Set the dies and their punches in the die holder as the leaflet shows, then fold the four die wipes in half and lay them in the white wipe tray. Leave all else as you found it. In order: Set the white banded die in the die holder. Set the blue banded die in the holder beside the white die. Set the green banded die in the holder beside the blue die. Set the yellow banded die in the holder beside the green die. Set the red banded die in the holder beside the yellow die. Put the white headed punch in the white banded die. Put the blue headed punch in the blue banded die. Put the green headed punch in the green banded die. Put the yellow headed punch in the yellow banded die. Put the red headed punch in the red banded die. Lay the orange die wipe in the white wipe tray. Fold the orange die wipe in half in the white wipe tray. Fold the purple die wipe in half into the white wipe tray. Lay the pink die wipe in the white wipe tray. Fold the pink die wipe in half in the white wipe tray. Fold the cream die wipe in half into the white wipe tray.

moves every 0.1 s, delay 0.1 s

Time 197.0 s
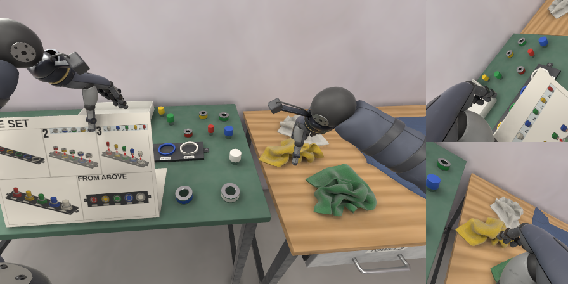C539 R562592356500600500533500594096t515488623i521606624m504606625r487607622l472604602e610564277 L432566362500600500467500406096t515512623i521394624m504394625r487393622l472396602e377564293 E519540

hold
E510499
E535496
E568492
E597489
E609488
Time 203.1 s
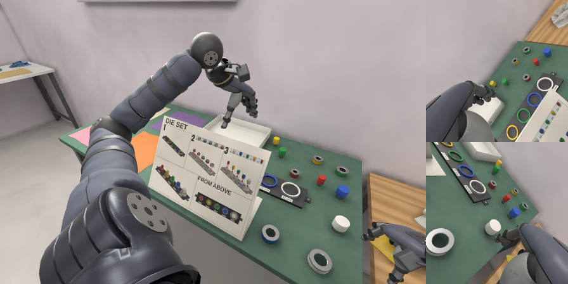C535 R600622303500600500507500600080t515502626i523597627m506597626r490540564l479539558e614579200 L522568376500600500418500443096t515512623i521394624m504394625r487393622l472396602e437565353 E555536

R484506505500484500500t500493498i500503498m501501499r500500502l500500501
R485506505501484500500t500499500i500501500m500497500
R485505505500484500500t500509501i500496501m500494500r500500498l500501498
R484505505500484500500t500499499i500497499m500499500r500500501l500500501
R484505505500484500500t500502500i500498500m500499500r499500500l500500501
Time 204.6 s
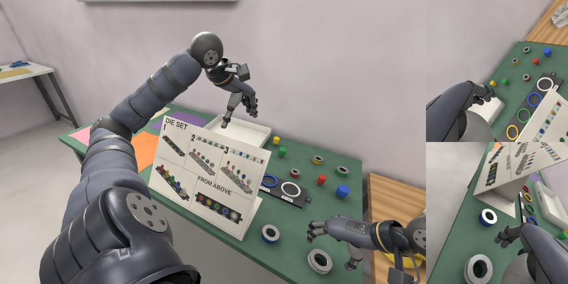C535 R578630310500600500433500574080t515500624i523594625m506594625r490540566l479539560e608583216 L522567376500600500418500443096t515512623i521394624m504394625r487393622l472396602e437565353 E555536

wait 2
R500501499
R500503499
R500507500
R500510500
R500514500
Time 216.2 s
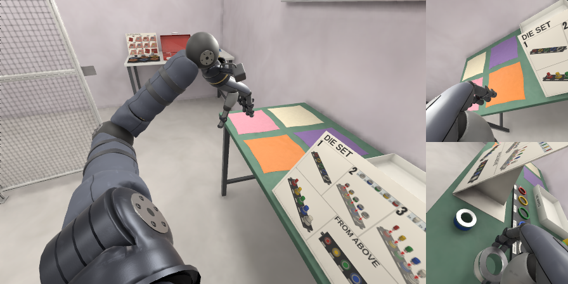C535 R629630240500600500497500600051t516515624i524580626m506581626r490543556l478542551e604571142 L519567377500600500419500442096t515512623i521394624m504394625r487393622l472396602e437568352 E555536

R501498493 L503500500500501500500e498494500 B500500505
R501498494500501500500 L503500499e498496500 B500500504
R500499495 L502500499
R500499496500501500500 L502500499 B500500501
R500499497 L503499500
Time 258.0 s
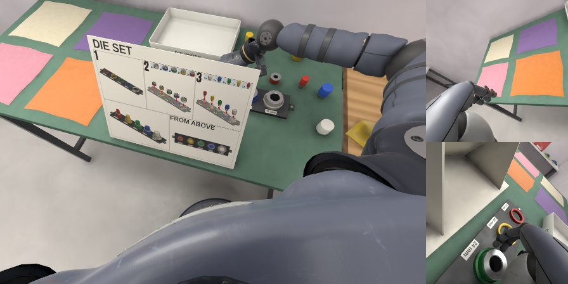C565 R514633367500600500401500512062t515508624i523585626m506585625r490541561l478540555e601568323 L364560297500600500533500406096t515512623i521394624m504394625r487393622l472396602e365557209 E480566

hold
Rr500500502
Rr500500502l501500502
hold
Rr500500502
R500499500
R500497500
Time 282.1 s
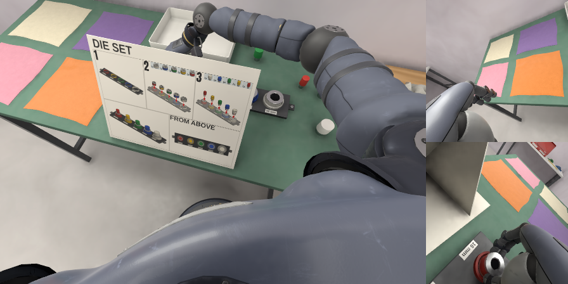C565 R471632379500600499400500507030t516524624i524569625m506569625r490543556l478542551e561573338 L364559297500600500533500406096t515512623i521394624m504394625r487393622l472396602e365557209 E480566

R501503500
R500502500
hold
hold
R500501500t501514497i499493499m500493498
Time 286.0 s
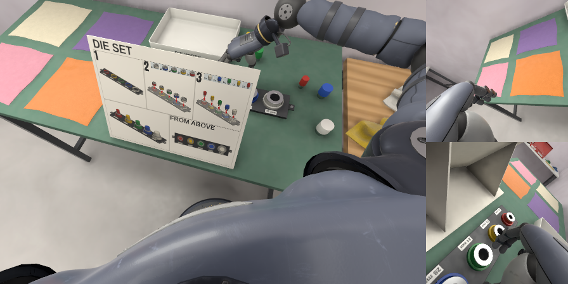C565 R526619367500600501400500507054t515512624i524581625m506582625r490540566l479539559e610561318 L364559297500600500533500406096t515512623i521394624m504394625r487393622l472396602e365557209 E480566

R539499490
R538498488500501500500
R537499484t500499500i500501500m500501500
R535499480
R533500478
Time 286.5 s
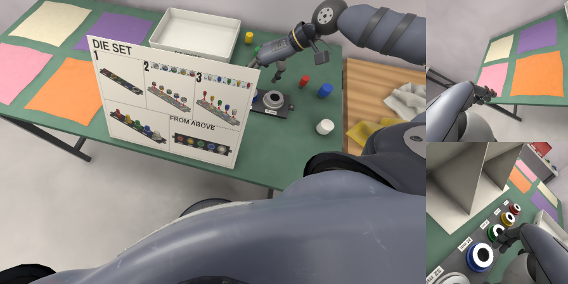C565 R546618359500600501400500508055t515512624i524582625m506582625r490540566l479539559e623554303 L364560297500600500533500406096t515512623i521394624m504394625r487393622l472396602e365557209 E480566

R532500477499501500500i500501500
R533500477t500499500i500501500m500501500
R533500477
R533500476t500498500i500502500m500502500
R533500477500501500500i500501500m500501500
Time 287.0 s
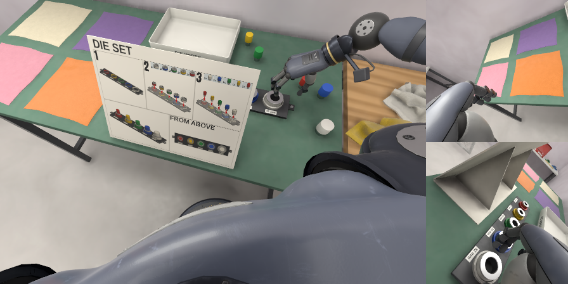C565 R564618346500600501400499509058t515511624i524583625m506583625r490540566l479539559e631542286 L364560297500600500533500406096t515512623i521394624m504394625r487393622l472396602e365557209 E480566

R532500477i500502500m500501500e507482470
R532499477t500499500m500501500e506485469
R532499476t500499500
R533500476499501500500m500501500
R532504477t500498500i500501500m500501500
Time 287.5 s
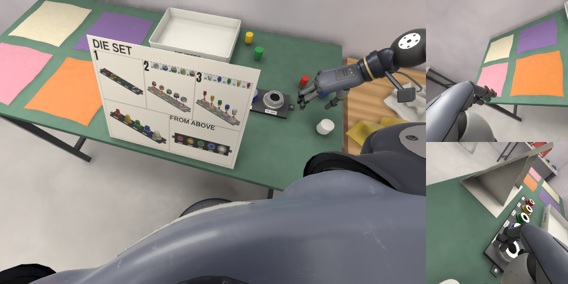C565 R582618332499600501401499510061t515509624i524585625m506585625r490540566l479539559e633533269 L364559297500600500533500406096t515512623i521394624m504394625r487393622l472396602e365557209 E480566

R531508479m500501500
R524515484t500499500
R512523492
R504525498
R501521500
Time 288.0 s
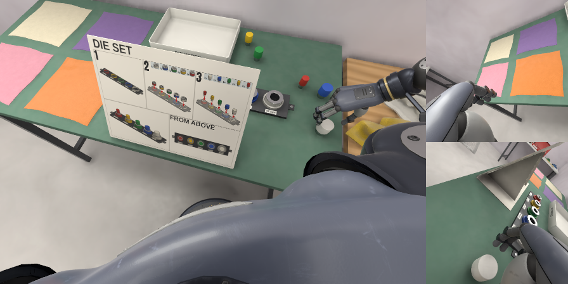C565 R592627325499600500401499511063t515508624i524586625m507586625r490540566l479539559e633532266 L364559297500600500533500406096t515512623i521394624m504394625r487393622l472396602e365557209 E480566

R500515500
R499510499
R500505499
hold
hold
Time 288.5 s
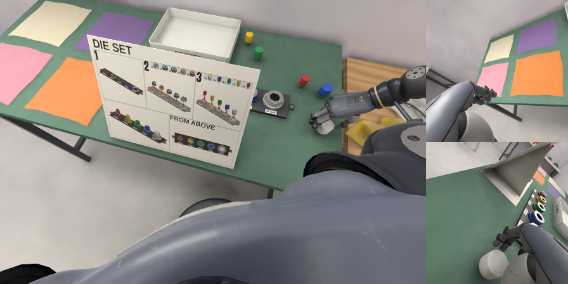C565 R592632325499600500401499511063t515508624i524586625m507586625r490540566l479539559e633534268 L364559297500600500533500406096t515512623i521394624m504394625r487393622l472396602e365557209 E480566

Rt500504500i500496500m500496500
Rt500505500i500495500m500495500
R500500500t500505500m500495500
Rt500505500i500495500m500495500
Rt500504500i500495500m500495500
Rt500504500i500495500m500495500
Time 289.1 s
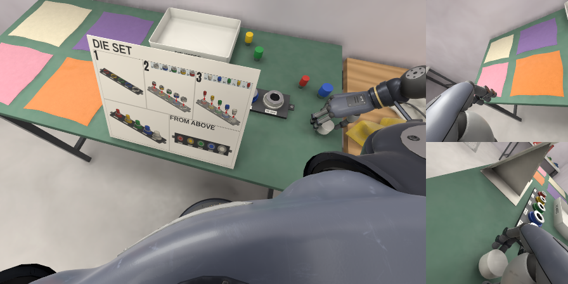C565 R592632325500600500401499511049t515514624i524578625m506578625r490540566l479539559e633534268 L364559297500600500533500406096t515512623i521394624m504394625r487393622l472396602e365557209 E480566

Rt500504500i500495500m500495500
Rt500504500i500495500m500495500
Rt500504500i500495500m500495500
Rt500504500i500495500m499500500
Rt500504500i499500500m500501500
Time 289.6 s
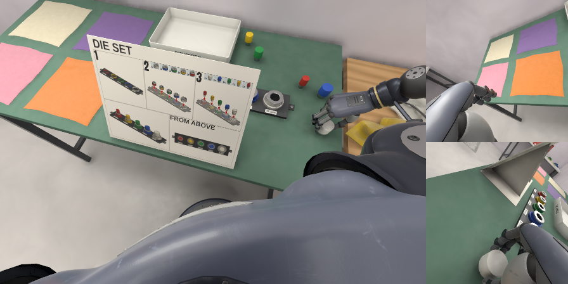C565 R592632325499600500401499511038t515520624i524572626m506573625r490540566l479539559e634534268 L364559297500600500533500406096t515512623i521394624m504394625r487393622l472396602e365557209 E480566

Rt500499500i499499500m500499500
Rt500508499i499494499m500495499r500500499l500500499
Rt501516496i499489497m500490497r500500497l501500497
Rt502523494i499487497m500488496
Rr500500497
Rt502519496r500500497l501501497
Rt501515497i499490498m500491498
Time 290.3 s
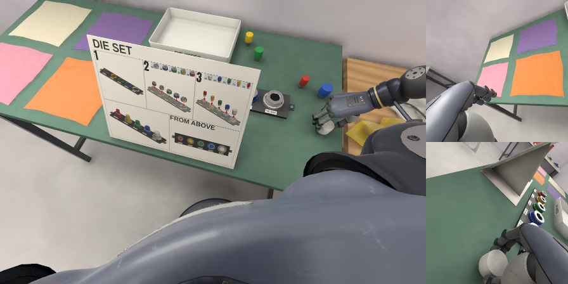C565 R592632325499600500401499511035t515522624i524571625m506572625r490540562l479539556e633534268 L364559297500600500533500406096t515512623i521394624m504394625r487393622l472396602e365557209 E480566

Rr500500497
Rr500500497l500500498
R501497500l500500498
R501494500
R500489500t502517496r500501498l500501498
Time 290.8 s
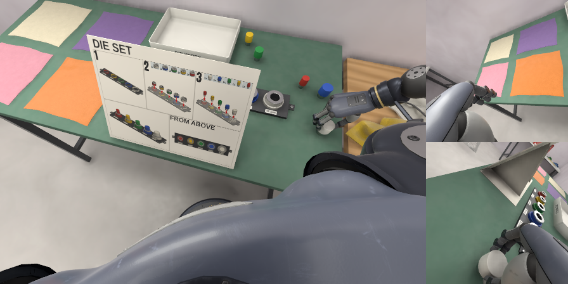C565 R592631325500600500401500511035t515521624i524571625m507571625r490540558l479540553e633534267 L364559297500600500533500406096t515512623i521394624m504394625r487393622l472396602e365557209 E480566

R499483499t502520495i498490498m499491497
R498475499t502522494i498489497m499489496
R497471501t502523494i498488497r499501499l500501499
R491474507500501500500
R483479513r499502499
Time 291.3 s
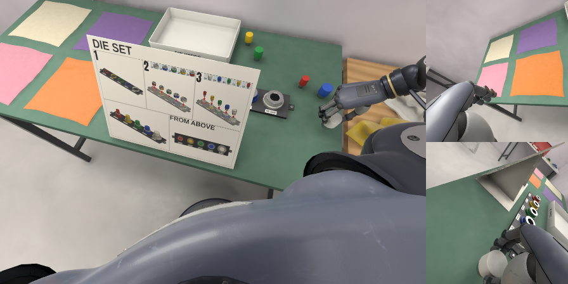C565 R591619327500600500401500511034t515522624i524571625m506571625r490542556l478541551e633530263 L364559297500600500533500406096t515512623i521394624m504394625r487393622l472396602e365557209 E480566

R477488518500501500500
R474496520500501500500
R473499521500501500500
R473499521500502500500
R474499520
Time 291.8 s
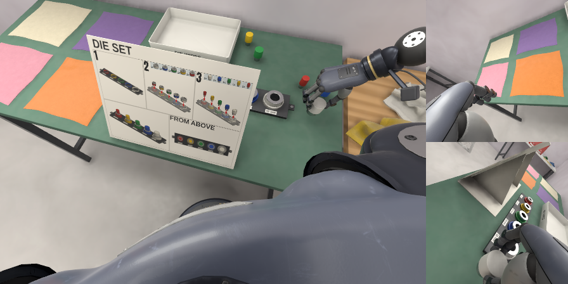C565 R577617337500600500401500514034t515522624i524571625m506571625r490543556l478542551e633535274 L364559297500600500533500406096t515512623i521394624m504394625r487393622l472396602e365557209 E480566

R474499520
R473499520501501500500
R473499520
R475499519500501500500
R478499517500502500500
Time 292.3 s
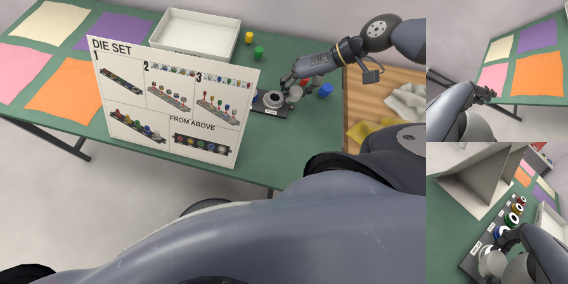C565 R563617349500600500401500515034t515522624i524571625m506571625r490543556l478542551e630544287 L364559297500600500533500406096t515512623i521394624m504394625r487393622l472396602e365557209 E480566

R482499514
R486498511
R490498507
R494498504
hold
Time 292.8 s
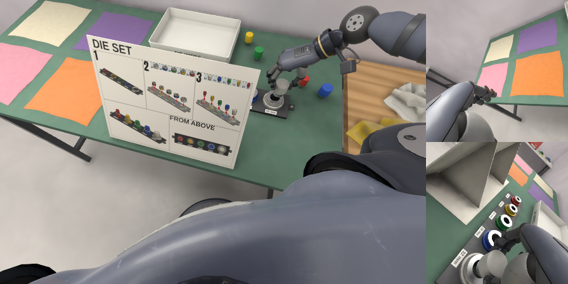C565 R556618354500600500401500517034t515522624i524571625m506571625r490543556l478542551e627548294 L364559297500600500533500406096t515512623i521394624m504394625r487393622l472396602e365557209 E480566

hold
hold
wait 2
R499500500
hold
R499502500
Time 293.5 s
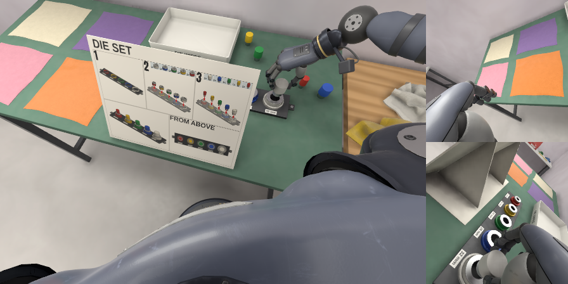C565 R556618355500600500401500517034t515522624i524571625m506571625r490543556l478542551e627549294 L364559297500600500533500406096t515512623i521394624m504394625r487393622l472396602e365557209 E480566

R499503499
R499504499
R499504500
R500504500
R500504499
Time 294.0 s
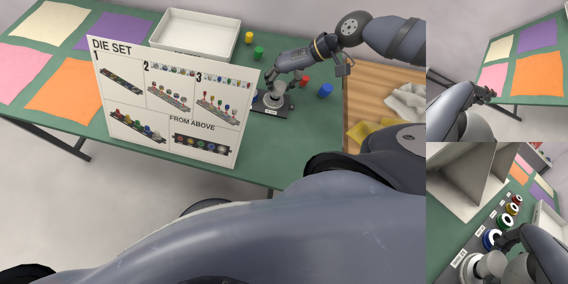C565 R555621355500600500401500517034t515522624i524571625m506571625r490543556l478542551e627550295 L364559297500600500533500406096t515512623i521394624m504394625r487393622l472396602e365557209 E480566

R500504499
R500504500
R500503500
R499503499
R499504499
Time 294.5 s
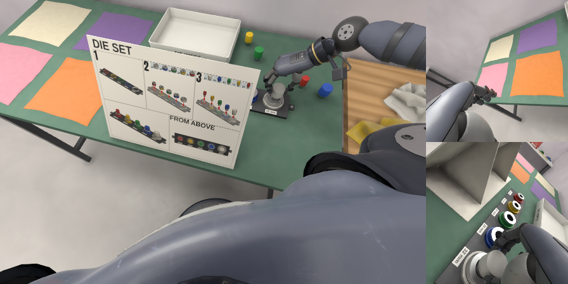C565 R555624355500600500401500517034t515522624i524571625m506571625r490543556l478542551e627550296 L364559297500600500533500406096t515512623i521394624m504394625r487393622l472396602e365557209 E480566

R500504500
R500504500
R500504500
R500504500
R500503499
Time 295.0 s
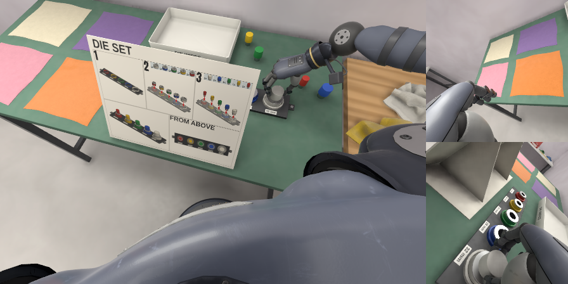C565 R555627355500600500401500517034t515522624i524571625m506571625r490543556l478542551e626551296 L364559297500600500533500406096t515512623i521394624m504394625r487393622l472396602e365557209 E480566

R499502499t501523494
hold
hold
R500501500
hold
hold
R500499500
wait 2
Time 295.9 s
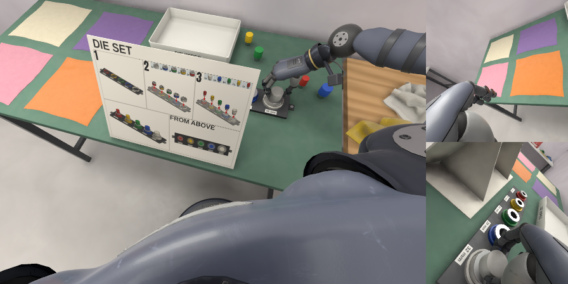C565 R555628355500600500401500517034t515522624i524571625m506571625r490543556l478542551e626551297 L364559297500600500533500406096t515512623i521394624m504394625r487393622l472396602e365557209 E480566

hold
hold
R500499500
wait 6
R500500500t500519496i499490498m500492498
Rt500507498i499496499m500497499
Rt500499500i500501500m500501500
Rt500498500i500502500m500502500
Rt500497500i500503500m500503500
Rt500496500i500504500m500504500
Rt500490500i500510500m500510500r500499502l500499501
Rt500492500r500498506l500498505
Rr500499505l500499504
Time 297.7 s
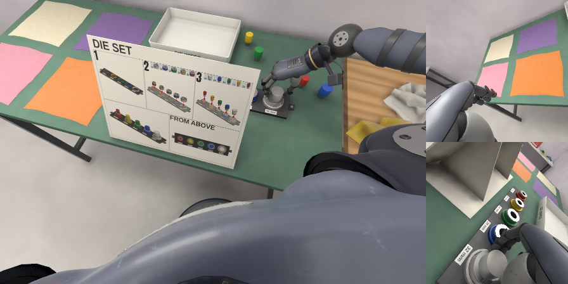C565 R555628355500600500401500517051t515513624i524579625m506579625r490542557l478541551e626551297 L364559297500600500533500406096t515512623i521394624m504394625r487393622l472396602e365557209 E480566

Rr500499503l501499506
Rr500498504
Rl501499504
Rl500500502
Rr500500502l500500502
